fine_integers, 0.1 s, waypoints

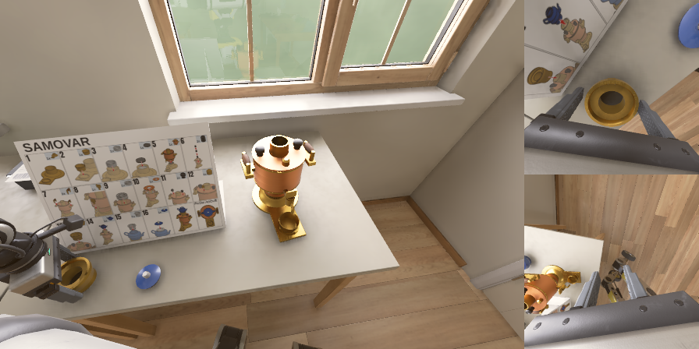R 319 -320 364, 0 0 -100, -73 -68 0, 42. L 174 476 33, 0 0 -100, -66 -75 0, 96. Base. Head 11 46. Camera 119 15 523, 68 13 -72, 19 -98 0
31908,-31993,36388,-28756,12586,67,4170,17395,47564,3257,29424,-11000,43,9587,0,0,0,1899,8058

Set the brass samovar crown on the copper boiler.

31911,-31993,36377,-28688,12724,122,4170,17407,47564,3278,29426,-11000,48,5587,6,3,3,2009,8051
